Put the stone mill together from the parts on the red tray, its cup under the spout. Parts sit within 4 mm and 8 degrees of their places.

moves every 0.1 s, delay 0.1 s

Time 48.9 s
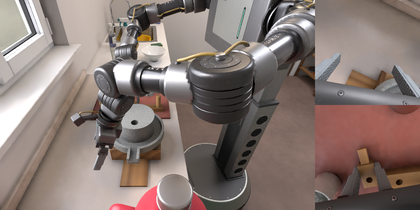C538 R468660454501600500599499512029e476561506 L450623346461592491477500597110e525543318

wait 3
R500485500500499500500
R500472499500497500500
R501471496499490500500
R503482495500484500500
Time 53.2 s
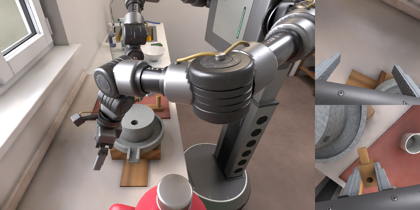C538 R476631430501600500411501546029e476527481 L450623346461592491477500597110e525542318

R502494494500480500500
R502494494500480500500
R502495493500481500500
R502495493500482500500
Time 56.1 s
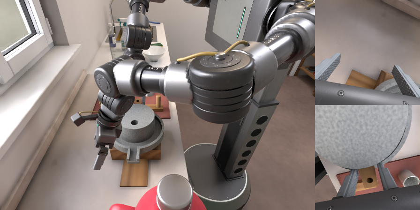C538 R477628412500600498400500500048e482524465 L450623346461592491477500597110e525542318

hold
hold
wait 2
R500488501500500500505
R501475503500501500512e501478505
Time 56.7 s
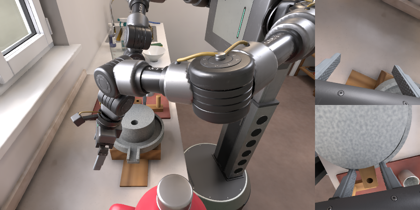C538 R477628412500600498400500500050e482525465 L450623345461592491477500597110e525542318

R506468509499503501500
R512470518497505501506
R519481530495509502500
R524494539493512502500
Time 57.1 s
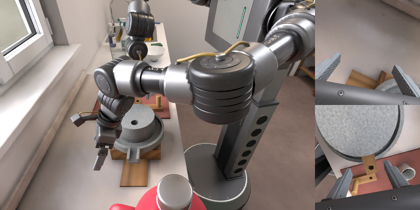C538 R479618416499600497400499504068e481515471 L450623345461592491477500597110e525542318

R527506542492514502500
R527514541492515502500
R526521538492515502500
R525526536492514501500e491524529
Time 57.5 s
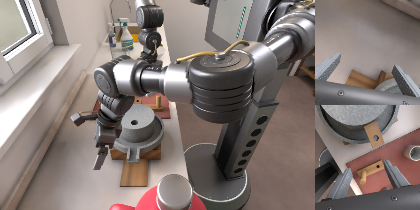C538 R489618432493599487403497523068e476516488 L450623346461592491477500597110e525542318

R523530534492513501500
R521530531492513501500
R517526526494510500500
R512519519496507500500
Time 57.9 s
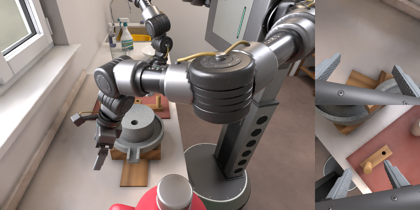C538 R499630445488597477409498541068e473528499 L450623345461592491477500597110e525542318

R507510510498504500500
hold
hold
hold
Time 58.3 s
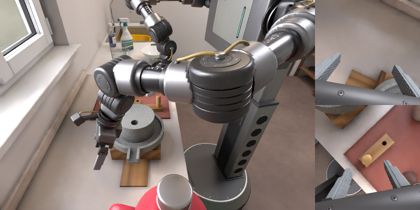C538 R502635450487596474412500547068e472535504 L450623346461592491477500597110e525542318

hold
R498512497500500501486
R496523494500500501478
R496529492
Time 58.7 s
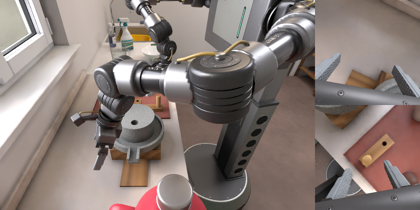C538 R502636450486596474412500547066e472536503 L450623346461592491477500597110e525542318

R496528492
R497525493
R497521495499500500500
R498513497
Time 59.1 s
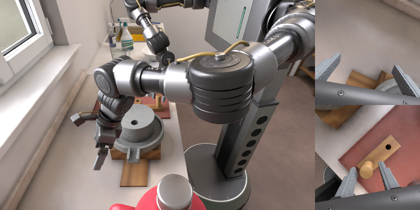C538 R500647447486596475412500547046e473547503 L450623346461592491477500597110e525542318

Re501508504
hold
R501500500500500500460
R500500500500500500460
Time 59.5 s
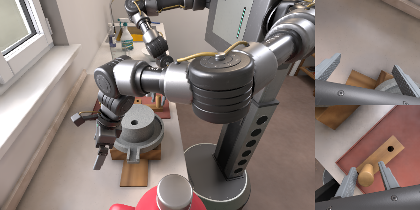C538 R500651446486596474412500547046e473551504 L450623346461592491477500597110e525543318

R500500500500500500460
R500500500500500500466
hold
hold
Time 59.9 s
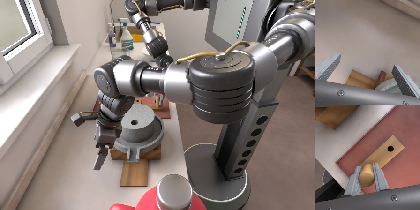C538 R500651446486596474412500547023e473551504 L450623346461592491477500597110e525542318

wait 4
R500487500
R500473500
R499463498500501500500
R497461495500502500500
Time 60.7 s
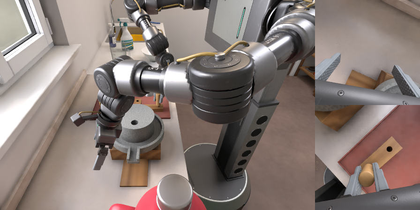C538 R500646446486595474412500547023e473547504 L450623346461592491477500597110e525542318

R491456489500504500500
R486452483500506500500
R483451480499508500500e504450487
R481451478499509500500e506450490
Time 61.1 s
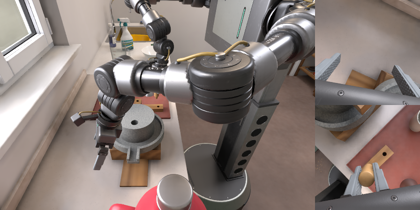C538 R496629442485595474414500552023e472531500 L450623346461592490477500597110e525542318

R478454473499509499500e508457489
R475461469499509499500e508467488
R471479464498510500500e506485481
R468497462498509500500
